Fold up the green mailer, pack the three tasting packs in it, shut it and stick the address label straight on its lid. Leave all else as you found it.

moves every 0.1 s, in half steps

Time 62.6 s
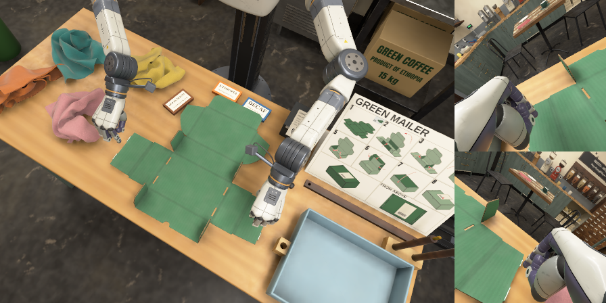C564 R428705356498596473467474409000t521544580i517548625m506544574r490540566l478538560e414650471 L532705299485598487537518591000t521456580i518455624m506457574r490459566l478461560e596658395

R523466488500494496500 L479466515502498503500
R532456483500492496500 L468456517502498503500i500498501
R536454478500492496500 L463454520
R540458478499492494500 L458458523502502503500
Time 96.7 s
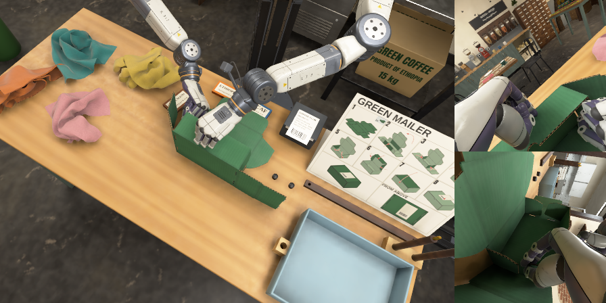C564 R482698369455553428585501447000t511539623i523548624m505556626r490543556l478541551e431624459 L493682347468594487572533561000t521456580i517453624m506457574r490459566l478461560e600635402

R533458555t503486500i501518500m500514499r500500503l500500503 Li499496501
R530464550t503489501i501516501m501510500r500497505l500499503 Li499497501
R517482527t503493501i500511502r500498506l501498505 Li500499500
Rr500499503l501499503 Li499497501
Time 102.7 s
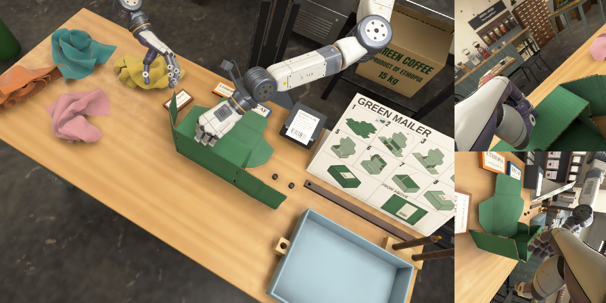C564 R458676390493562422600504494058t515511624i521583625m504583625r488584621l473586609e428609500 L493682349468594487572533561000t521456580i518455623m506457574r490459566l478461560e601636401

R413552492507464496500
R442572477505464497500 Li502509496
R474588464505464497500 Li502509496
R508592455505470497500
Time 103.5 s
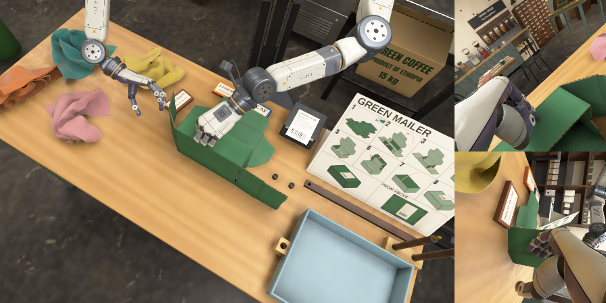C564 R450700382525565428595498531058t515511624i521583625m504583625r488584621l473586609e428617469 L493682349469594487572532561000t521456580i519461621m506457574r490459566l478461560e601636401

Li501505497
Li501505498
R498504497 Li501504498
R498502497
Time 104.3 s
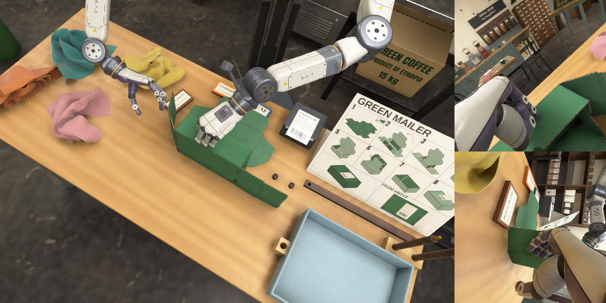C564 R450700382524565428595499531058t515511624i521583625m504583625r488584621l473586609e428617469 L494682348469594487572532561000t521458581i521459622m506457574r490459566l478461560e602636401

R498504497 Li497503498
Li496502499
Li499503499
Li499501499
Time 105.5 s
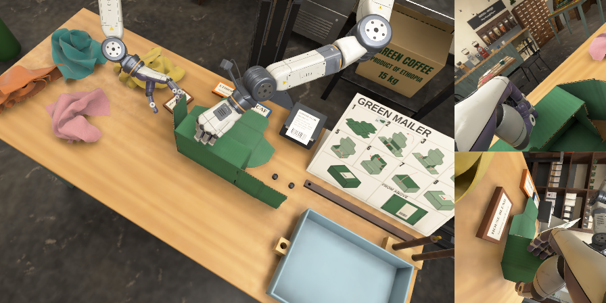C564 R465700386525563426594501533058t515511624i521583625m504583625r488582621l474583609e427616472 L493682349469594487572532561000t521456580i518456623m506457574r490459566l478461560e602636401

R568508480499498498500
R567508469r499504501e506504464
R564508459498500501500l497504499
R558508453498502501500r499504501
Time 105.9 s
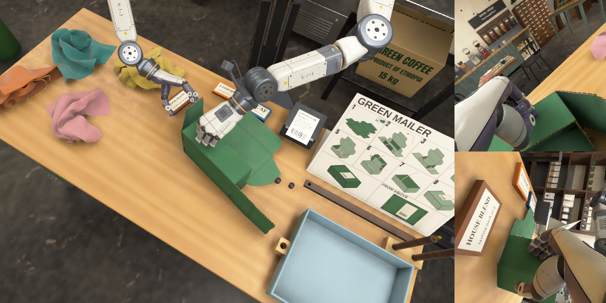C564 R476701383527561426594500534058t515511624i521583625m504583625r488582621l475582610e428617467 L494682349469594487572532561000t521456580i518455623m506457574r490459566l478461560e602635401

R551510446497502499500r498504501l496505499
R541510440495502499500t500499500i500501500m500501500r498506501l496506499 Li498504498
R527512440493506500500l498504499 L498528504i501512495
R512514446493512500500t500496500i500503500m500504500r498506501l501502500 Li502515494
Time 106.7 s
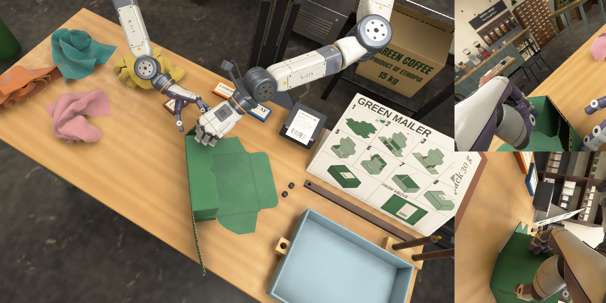C564 R486703369519553418597500523067t515506624i521588625m504588625r488601620l472590609e431624459 L494682349468594487572533561000t521456580i517452624m506457574r490459566l478461560e602636401

R491510470494536501500r497488502 Li502512495
R491510470494540501500m500499500r499485502l500496500
R488512472494538501500t501511500i500494500m500497500r500481502
R488512477496534500500t501520498i500490500m500495499r500483501l500496500 Li501507497
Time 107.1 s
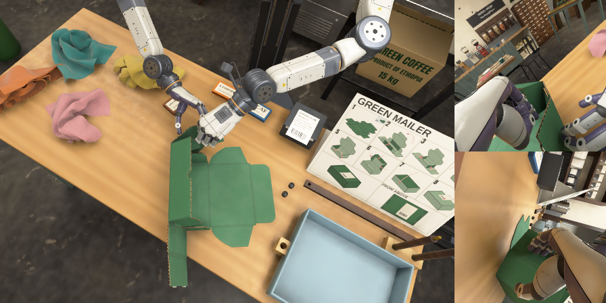C564 R485704365499549413600500499061t515510624i521585625m504586625r487588622l473586609e431630464 L494686349470595488572531562000t521456580i519461621m506457574r490459566l478461560e601637402

R494506487496526500500t502530495i500484499m500491499e508552533 L499500498500500500500i499498501
R497502495494522501500t502528493i500483498m500489499r500494500l500496500e512560539 Li499496502
R497502495492520502500t499490502i500502501m500500501 Li499496502
R497506495494518501500t498479504i500508501m500500501 Li499496502
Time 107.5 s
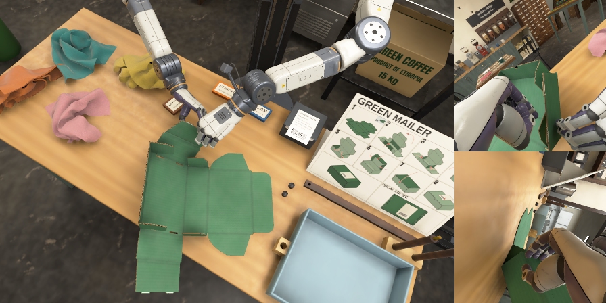C564 R484705363484545412598500483021t517537621i521569624m504576625r487579622l473581609e433643472 L494686349470595488572531562000t521456580i518456623m506457574r490459566l478461560e601637402

R495506491493516500500t498481504i500507501m500499501r500497500l500497500 Li499497501
R493504492491516501500e556600557
R490502495492518502500t500502500m499500500r500496500l500495500e566600556
R489504497495518503500t501508499i500497499m500500499 Li500498501
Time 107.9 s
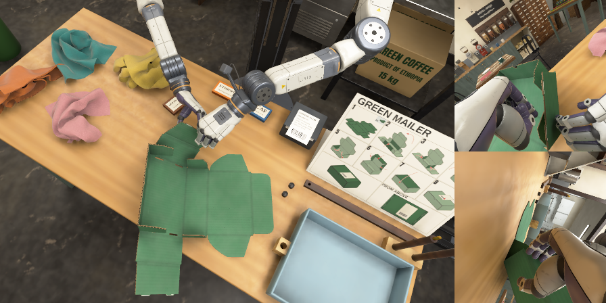C564 R482706362474541413596500471043t515518624i521576625m504576626r487576622l473578609e444663484 L494686349470595488572531562000t521456580i518454624m506457574r490459566l478461560e601637402

R490504495493518504500t501516497i500492499m500497499r500495500l500495500
R492504495494516501500t500503500i500496500m500495500
R493504497496514500500t499500501i500497501r500495500l500495500
R493502497497514502500i500498501m500496501
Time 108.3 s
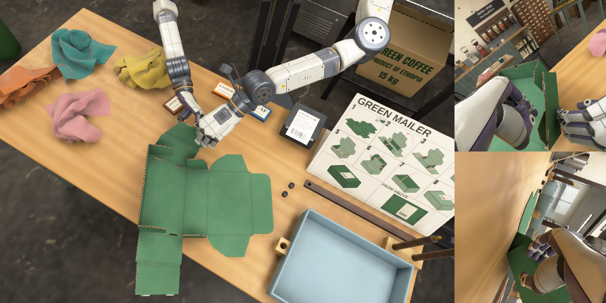C564 R480706361464538415592500461030t515526624i521571625m504572625r487570622l473572609e456675489 L494686349470595488572531562000t521456580i518452625m506457574r490459566l478461560e601637402

R496502498497514502500t500502500i500496500m500495500r500495500l500495500
R496502498497514502500t500503500i500495500m500495500
R496502498497514502500t500504500i500494500m500494500r500495500l500495500
R496500498498516501500t500503500m500495500
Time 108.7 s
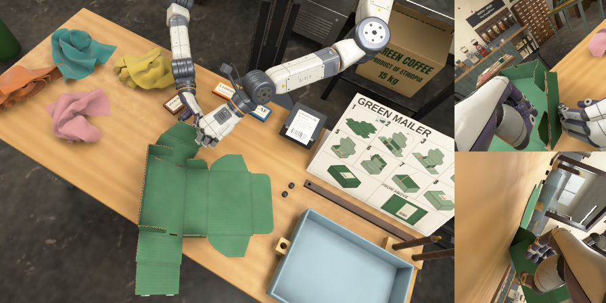C564 R478707361455535418587500451022t515528624i521565626m504566625r487565622l473567609e468683492 L494686349470595488572531562000t521456580i518452625m506457574r490459566l478461560e601637402

R496500500500516500500t501507498i500496499m500497499r500496500l500495500
R497500499500516500500t500502500i500497500m500496500l500497500
R497500499500514500500t500505499i500496499m500498499
Rt501514495i500491497m500496498
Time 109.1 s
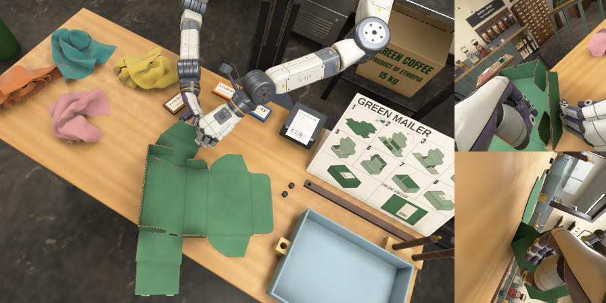C564 R477707361447536423582500443014t516533624i521561625m504562625r487561622l473563609e481689492 L494686349470595488572531562000t521456580i518452625m506457574r490459566l478461560e601637402

Rt503525490i500486495m500493497
Rt502518493i500490497
Rt500504499i500497499m500498500r500495500l499495500
Rt500495503i500499500m500502502r500493500l499494500
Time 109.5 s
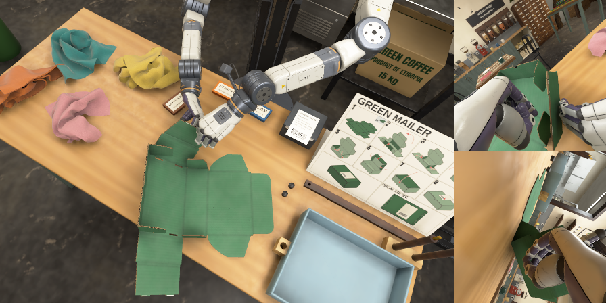C564 R477707361445535424581500441000t516546620i521555624m504555622r487560622l473562609e482690492 L494686349470595488572531562000t521456580i518452625m506457574r490459566l478461560e601637402

Rt499490505i500502502m500502503r500496500l500497500
Rt499494504i500500502m500499502r500494500l500495500
Rt499499502i500498501m500497501l500495500
Rt500504501i500494500m500495500
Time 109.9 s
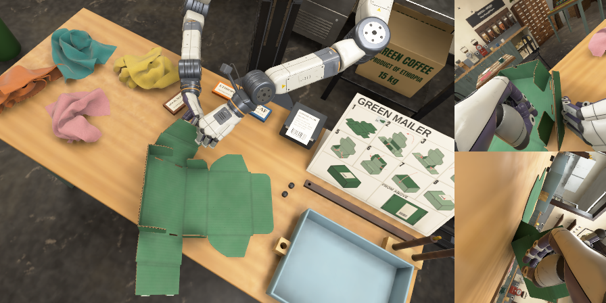C564 R477707361445535424581500441002t515538624i521555626m504556625r487552622l472555609e482690492 L494686349470595488572531562000t521456580i518452625m506457574r490459566l478461560e601637402

Rt500505500m500495500
Rt501512496i499493497m500496498
Rt503525489i498486494m501493497
Rt504529485i498483492m501492496
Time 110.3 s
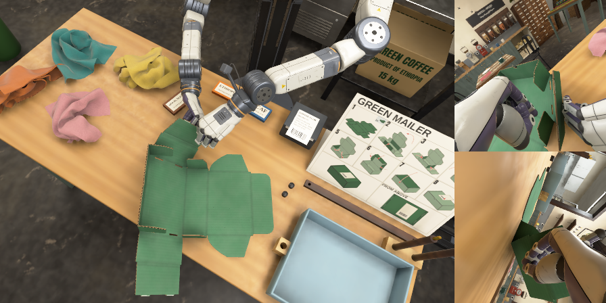C564 R477707361445535424581500441000t514544624i520552625m504551624r487551622l472553609e482690492 L494686349470595488572531562000t521456580i518452625m506457574r490459566l478461560e601637402

Rt503519492i499487495m500495498
Rt502508496i500492497m500498499
Rt501499500i499497499m499500500
R502498503i501497499
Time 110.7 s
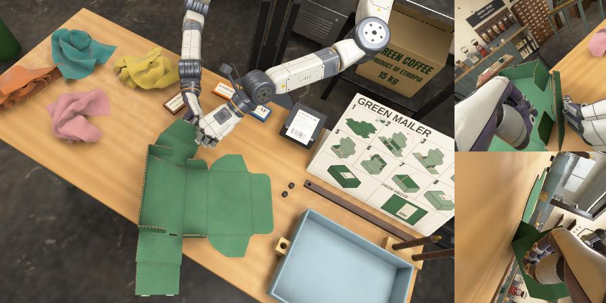C564 R477707361445535424581500441000t514543623i521552626m504551625r487551622l472553609e482690492 L494686349470595488572531562000t521456580i518452625m506457574r490459566l478461560e601637402

R501498506
hold
Rm501500500
Rt500502499
Rm501499500
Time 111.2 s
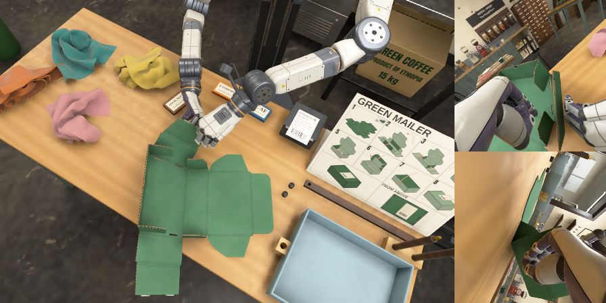C564 R477706362445535424581500441000t514543624i522552626m504551625r487551622l472553609e482690493 L494686349470595488572531562000t521456580i518452625m506457574r490459566l478461560e601637402

R508496509 L521492496502496499500
R521486527 L560478487502490496500
R521484539506502494500 L591466480503486493500e581480479
R507488538518502487500e512500521 L602462480503484493500e586474480
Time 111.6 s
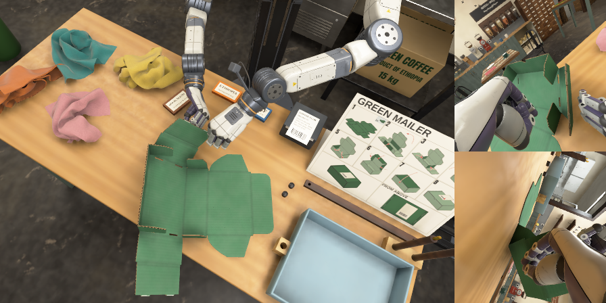C564 R480704366445537425581500441000t514543623i522552626m504551625r487551622l472553609e485690497 L504682347473595487569528566000t521456580i518452625m506457574r490459566l478461560e611635399

R493496535525502480500e494496509 L601462481503486493500e588474487
R486498532529502478500i499498499 L598462480502486496500e586478492
R486498532530504477500 L597464479501488502500e592486501
R487496533530504477500 L600466477495494508500e596492508
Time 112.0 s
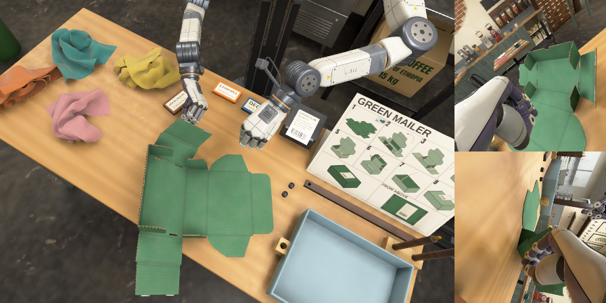C564 R478705374452559435580499439000t514543623i522552625m504551625r487551622l472553609e482689498 L525674342476596486562527573000t521456580i518452625m506457574r490459566l478461560e630631397

R490498534529502478500 L581476479495498508500e576496510
R488498531528502476500t501503499 L542488489e539498507
R485500530529504475500 Le511500503
R484500531530504477500 L494500501500500500500
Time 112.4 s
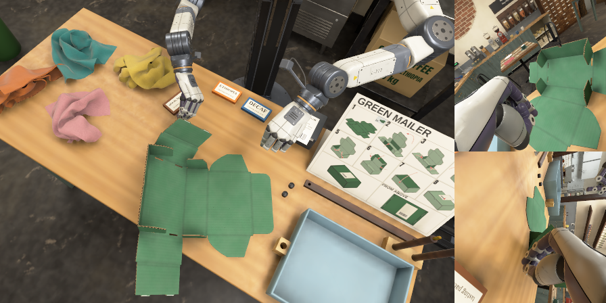C564 R477705382463579451578498438000t514543623i522552626m504551625r487551622l472553609e476687496 L536671339473595483561531573000t521456580i518452625m506457574r490459566l478461560e640631399

R486500532529502478500 L496500500
R489500532529502478500
R486500532530502477500
R485502530530502477500
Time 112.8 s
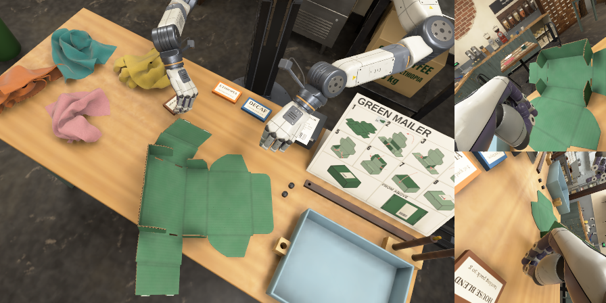C564 R475705389476592469577498436000t514543623i522552626m504551625r487551622l472553609e470684494 L536670339472595483560531573000t521456580i518452625m506457574r490459566l478461560e640631399

R485500530529504475500
R486502532530504477500
R486502532529502478500
R486502532529502478500
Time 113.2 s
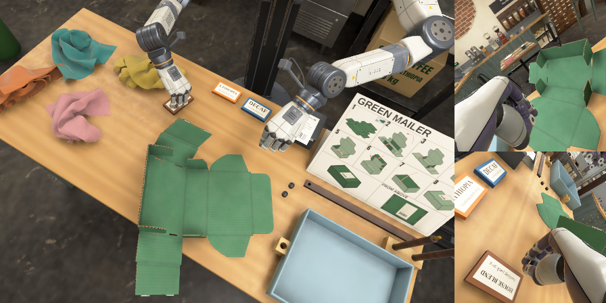C564 R473706396490599487575499434000t514543623i522552626m504551625r487551622l472553609e464681492 L536671339472595483561531573000t521456580i518452625m506457574r490459566l478461560e640631399

R485502530528502476500
R485502530529502478500
R489502525524502481500
Re499500491
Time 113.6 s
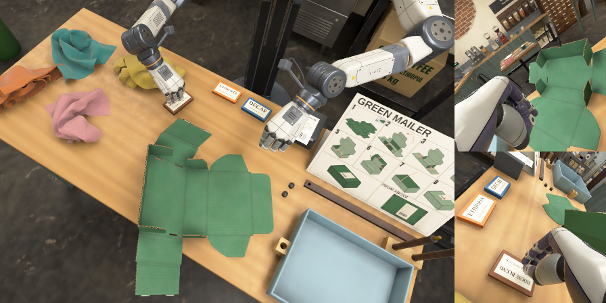C564 R470706403508599509574500433000t514543623i522552626m504551625r487551622l472553609e461679490 L536671339472595483561531573000t521456580i518452625m506457574r490459566l478461560e640631399

R499500503503500498500
hold
hold
Rt500501500i500500501m500501500
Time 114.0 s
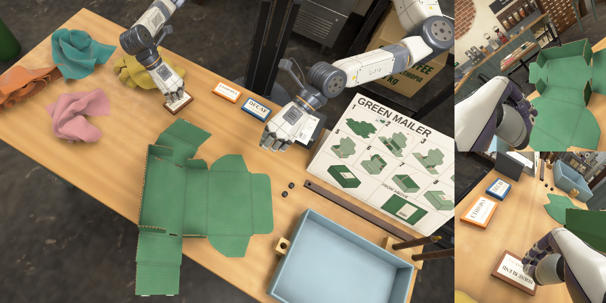C564 R470706404509599510574500433000t514543623i522552626m504551625r487551622l472553609e461679489 L536671339472595483561531573000t521456580i518452625m506457574r490459566l478461560e640631399

Rt500489502i501513503m500508502r501497497l501499500
Rt500474504i502534503m500526505r503486482l505492493
Rt500455501i502546499m501544502r503484461l510483475
Rt500455497m502543498r502493453l507486459
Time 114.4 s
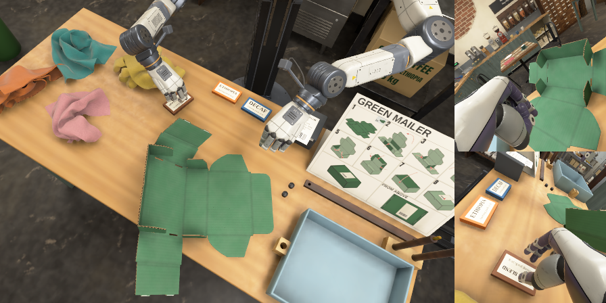C564 R470706404509599510574500433031t514526627i523575630m504568629r489540610l476547605e461679489 L536671339472595483561531573000t521456580i518452625m506457574r490459566l478461560e640631399

Rm502526497r499504467l501496463
Rt501486497i500509497m501514497r499506485l498504477
Rl499503491
hold
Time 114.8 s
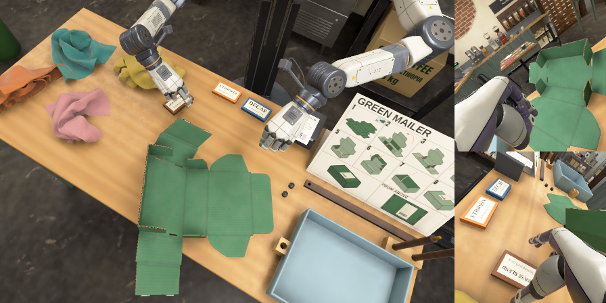C564 R470706404509599510574500433096t515488623i524602626m506605626r490540567l479539561e461679489 L536671339472595483561531573000t521456580i518452625m506457574r490459566l478461560e640631399

R500506500t500512502i500492500m500489500r500500499l500500498
R498516501l500500499
R498524501t500507501m500490500
R500528500t500503499
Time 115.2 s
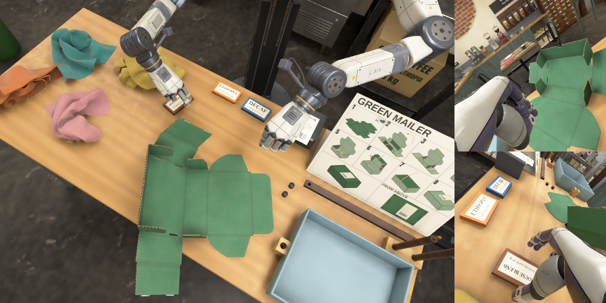C564 R470709404509599510574500433081t515499625i524594626m506595626r490540566l479539560e462679490 L536671339472595483561531573000t521456580i518452625m506457574r490459566l478461560e640631399

R501528502t500501500m500500499
R499528503t500506501i500497501m500497500r500501498l500500498
R499526503t500503500i500499500m500498500r500501499l500500499
R500528500t500506500i500497500m500496500r500500498l500500499
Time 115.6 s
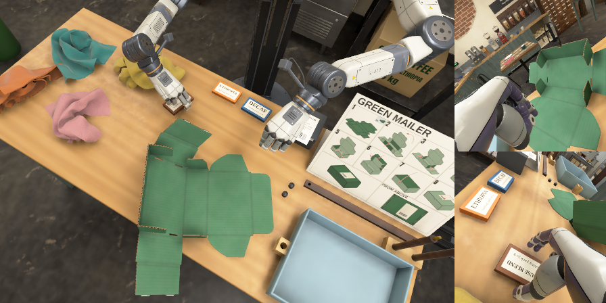C564 R470715404509599510574500433075t515503625i524592626m506592625r490540565l478539559e463680491 L536671339472595483561531573000t521456580i518452625m506457574r490459566l478461560e640631399

R500522500500502500500t500509500i500496500m500496500r500500497l501500497
Rt500497500i500502500m500502500r500500501l501500501
hold
Rt500493499m500504500r500500502l500500502
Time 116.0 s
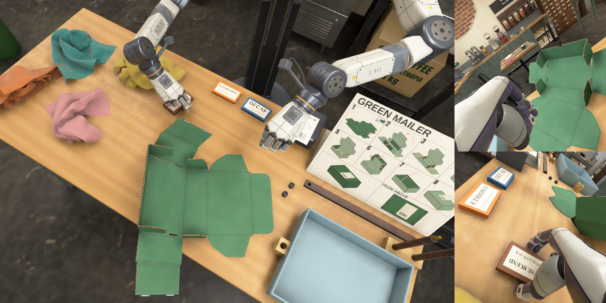C564 R470718404510599510574500432073t515503625i524592626m506591625r490540565l479539559e464681491 L536670339472595483561531573000t521456580i518452625m506457574r490459566l478461560e640631399

Rt500501499i500498499m500495500r500500501l500500501
hold
Rt500505500i500497500
Rt500506500i500495500m500495500
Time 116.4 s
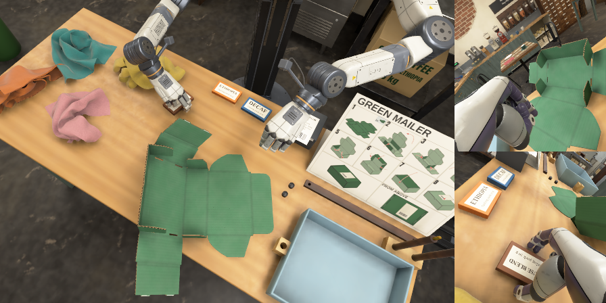C564 R470718404510599510574500432070t515504624i524590625m506588625r490540566l479539560e464681491 L536671339472595483561531573000t521456580i518452625m506457574r490459566l478461560e640631399

Rt500506500i500494500m500495500 L500500500
Rt500505500m500495500
Rt500505500i500495500m500495500
Rt500504500i500495500m500495500
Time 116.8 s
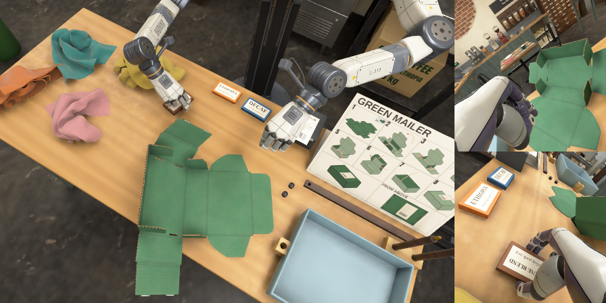C564 R470718404510599510574500432058t516511624i524584625m506584625r490540566l479539560e464681491 L536671339472595483561531573000t521456580i518452625m506457574r490459566l478461560e640631399

Rt499504500i500495500m500495500
Rt500502500i500499500m500499500
Rt500508500i500497500m500498500r500500498l500500499
Rt501513499i499495500m500495500r500500497l500500497
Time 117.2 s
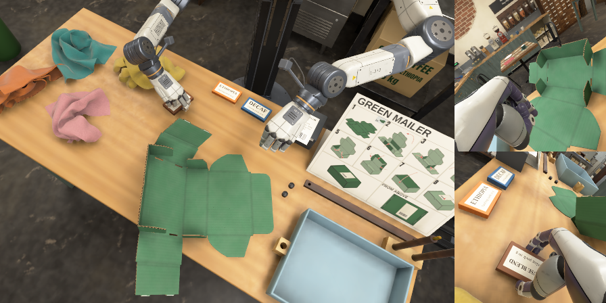C564 R470718404510599510574500432055t515512625i524582625m507582625r490540565l479539559e464681491 L536671339472595483561531573000t521456580i518452625m506457574r490459566l478461560e640631399

Rt501515498i499493499m500494499l501500497
Rt501515498i499492499m499492499r500500497
Ri500491499r500500497l501501497
hold
Rm500492499r500500497l500500498
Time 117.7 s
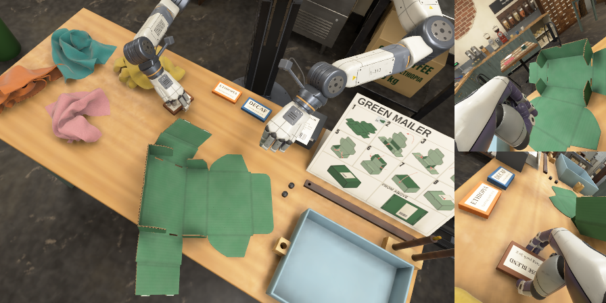C564 R470718404510599510574500432053t515514624i524582625m506582625r490540561l479540555e464681491 L536671339472595483561531573000t521456580i518452625m506457574r490459566l478461560e640631399

R504492507500498500500r500500497l500500498
R513476522500494500500
R527470540500492500500
R536482555500490500500r499501498l500501498
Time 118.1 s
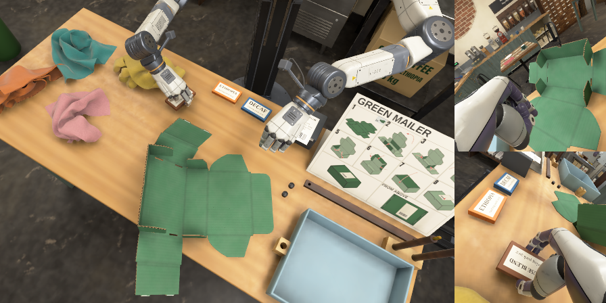C564 R473714409509599510576500435053t515514624i524581625m507582625r491540558l479540553e464680495 L536671339472595483561531573000t521456580i518452625m506457574r490459566l478461560e640631399

R543494563500490500500e520500556
R545500566500490500500e526500559
R545502566502490499500r500502499l500501499e525498560
R542504566502490499500e522494559
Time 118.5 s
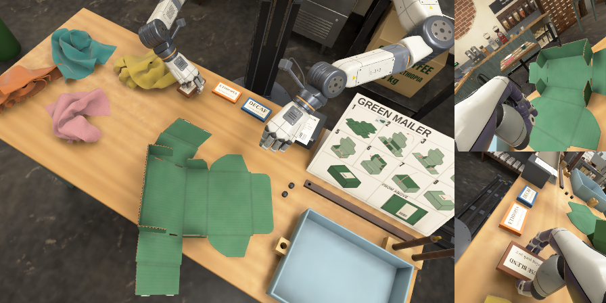C564 R482713422508599511580500441053t515514624i524581625m507581625r490541557l478541551e469680507 L536671339472595483561531573000t521456580i518452625m506457574r490459566l478461560e640631399

R534512552502492499500
R519524528500494500500
R505526509500496500500
hold
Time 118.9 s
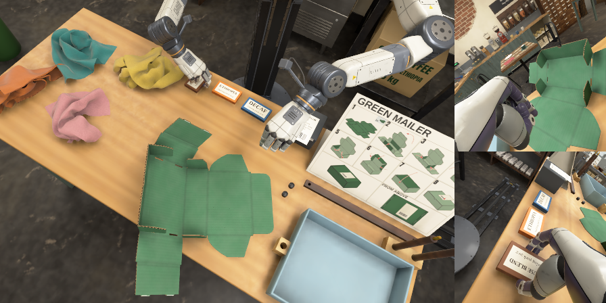C564 R487717429508599511583500444053t515514624i524581625m507581625r490542556l478542551e472679514 L536670339472595483561531573000t521456580i518452625m506457574r490459566l478461560e640631399

R500504500
hold
hold
Rt501508500i499496500m500496500
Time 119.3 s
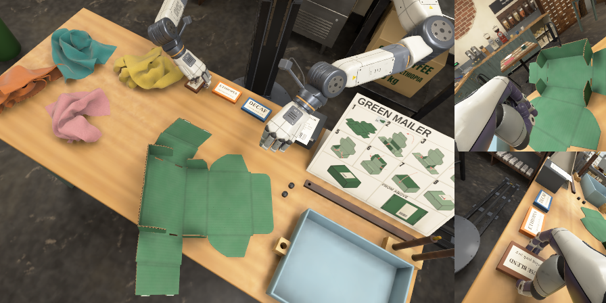C564 R487718429508599511583500444053t515513624i524581625m507581625r490542556l478542551e472679514 L536671339472595483561531573000t521456580i518452625m506457574r490459566l478461560e640631399

Rt500501500i500500501m501500500
Rt500498500i500502500m500502500
Rt500496500i500504500m500505500
Rt500490500i500510499m500510500r500499502l500499501
Ri500508500m500511500r500497503l501498505
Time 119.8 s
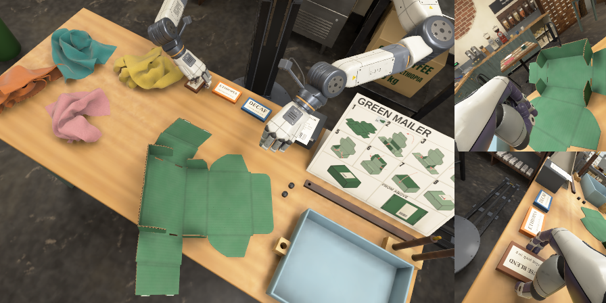C564 R487718429508599511583500444063t515508625i524586625m507586625r490542556l478541551e472679514 L536671339472595483561531573000t521456580i518452625m506457574r490459566l478461560e640631399

Rt500495500i500504500m499510500r500498506l500499504
Rm499506500r500499504l501498504
R500482500r500500503l500499504
R500450500r500500502l501499504
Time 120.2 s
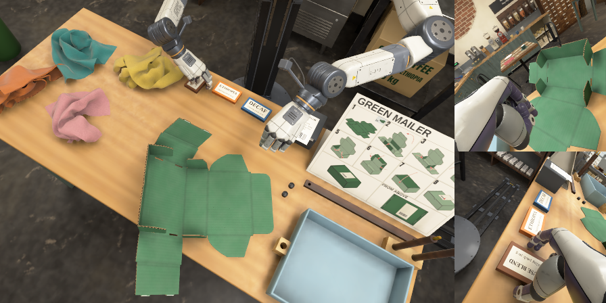C564 R487716429508599511583500444076t515503625i524591625m506596625r490540562l479539556e472679514 L536671339472595483561531573000t521456580i518452625m506457574r490459566l478461560e640631399

R511438479498506504500t500511500i500488500m500489501r500500504
R527452444495518510500m500488500e501518455
R540468415491526517500t500510500i500489500m500488500e515532435
R545474405490530518500t500509500i500488500m500488500e519534423
